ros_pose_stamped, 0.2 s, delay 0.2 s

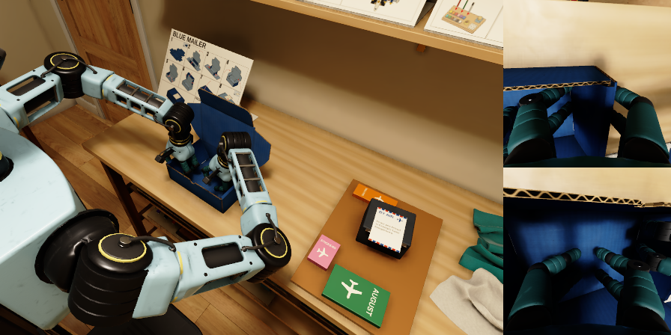R 490 -30 21, 0 38 -93, 0 93 38, 19, tips 19 -16 129, 19 20 131, -19 20 131, -19 -15 129. L 459 97 32, 0 17 -98, 2 98 17, 37, tips 18 26 131, 19 -27 131, -19 -26 131, -19 26 131. Base. Camera 41 -485 743, 57 40 -72, 59 -81 2
right_pose: {position: {x: 0.4902, y: -0.0297, z: 0.0212}, orientation: {x: 0.000, y: 0.981, z: 0.192, w: 0.002}}
right_gripper: {position: 0.0188}
right_thumb: {thumb_x: 0.0186, thumb_y: -0.0155, thumb_z: 0.1292}
right_index: {index_x: 0.0186, index_y: 0.0195, index_z: 0.1307}
right_middle: {middle_x: -0.0186, middle_y: 0.0195, middle_z: 0.1311}
right_ring: {ring_x: -0.0186, ring_y: -0.0151, ring_z: 0.1295}
left_pose: {position: {x: 0.4586, y: 0.0970, z: 0.0322}, orientation: {x: 0.010, y: 0.996, z: 0.087, w: 0.000}}
left_gripper: {position: 0.0367}
left_thumb: {thumb_x: 0.0183, thumb_y: 0.0264, thumb_z: 0.1310}
left_index: {index_x: 0.0186, index_y: -0.0265, index_z: 0.1312}
left_middle: {middle_x: -0.0186, middle_y: -0.0264, middle_z: 0.1311}
left_ring: {ring_x: -0.0186, ring_y: 0.0265, ring_z: 0.1313}
base: {forward: 0.0000, left: 0.0000, turn_left: 0.000}

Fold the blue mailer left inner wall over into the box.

right_pose: {position: {x: 0.4898, y: -0.0291, z: 0.0161}, orientation: {x: 0.000, y: 0.981, z: 0.192, w: 0.002}}
right_gripper: {position: 0.0230}
right_thumb: {thumb_x: 0.0185, thumb_y: -0.0201, thumb_z: 0.1309}
right_index: {index_x: 0.0186, index_y: 0.0192, index_z: 0.1308}
right_middle: {middle_x: -0.0186, middle_y: 0.0197, middle_z: 0.1312}
right_ring: {ring_x: -0.0186, ring_y: -0.0196, ring_z: 0.1312}
left_pose: {position: {x: 0.4594, y: 0.0989, z: 0.0306}, orientation: {x: 0.010, y: 0.996, z: 0.088, w: 0.000}}
left_gripper: {position: 0.0307}
left_thumb: {thumb_x: 0.0183, thumb_y: 0.0214, thumb_z: 0.1310}
left_index: {index_x: 0.0186, index_y: -0.0257, index_z: 0.1311}
left_middle: {middle_x: -0.0186, middle_y: -0.0257, middle_z: 0.1310}
left_ring: {ring_x: -0.0186, ring_y: 0.0205, ring_z: 0.1313}
base: {forward: 0.0000, left: -0.0001, turn_left: 0.000}
